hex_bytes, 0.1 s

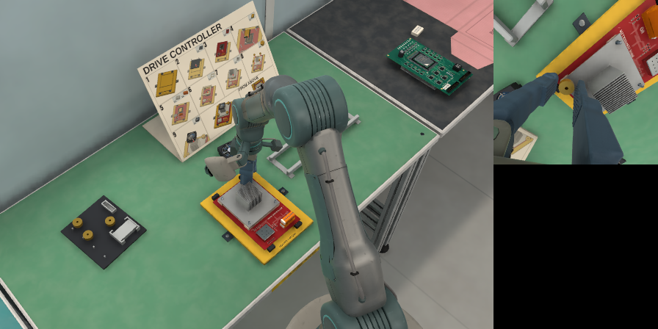R 7 1222 866, -3 100 -9, -22 -9 -97, 31. Base. Camera 1273, 0 80 60, 100 -1 0

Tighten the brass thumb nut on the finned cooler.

8297FB80280084B531A7D800800800
